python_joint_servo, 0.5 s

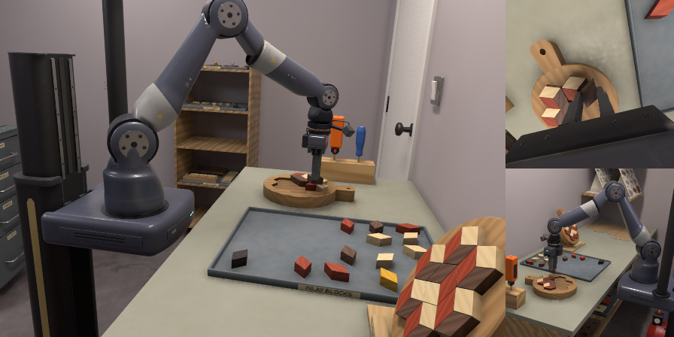R joints -30 42 76 0 62 34, 495 257 92, 0 0 -100, -7 -100 0, 28. Torso joints 515. Base. Camera 514 -855 404, -17 95 -27, 98 19 4
arm.servo_j([-0.530, 0.733, 1.328, 0.005, 1.079, 0.598])
arm.gripper.move(0.028)
torso.move(0.515)
base.move(0.000, 0.000, 0.000)

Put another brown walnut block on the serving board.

arm.servo_j([-0.558, 0.748, 1.320, 0.006, 1.072, 0.531])
arm.gripper.move(0.001)
